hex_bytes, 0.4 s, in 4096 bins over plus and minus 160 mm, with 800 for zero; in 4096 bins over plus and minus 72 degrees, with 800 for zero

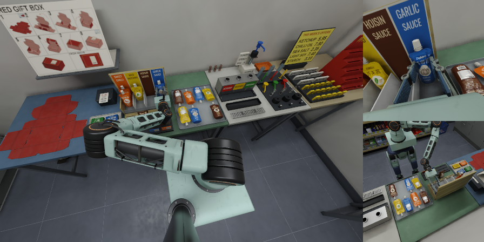R -150 642 632, -20 23 95, 98 0 21, 37. Base. Camera 757, 0 87 50, 100 0 0

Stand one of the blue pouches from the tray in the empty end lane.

7DE7FA804800800800B04800800800
